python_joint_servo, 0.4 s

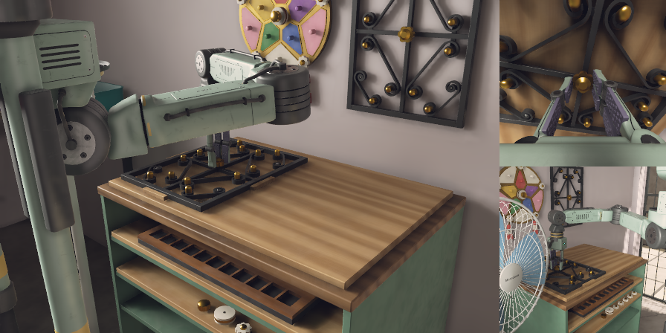R joints 35 95 -88 106 95 -91 151, 686 154 52, 0 0 -100, 98 19 0, 33. Torso joints 621. Base. Camera -136 -697 477, 70 62 -36, 66 -75 -2
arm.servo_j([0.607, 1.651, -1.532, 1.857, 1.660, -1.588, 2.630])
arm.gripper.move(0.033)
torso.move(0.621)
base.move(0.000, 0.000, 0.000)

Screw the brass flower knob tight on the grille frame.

arm.gripper.move(0.043)
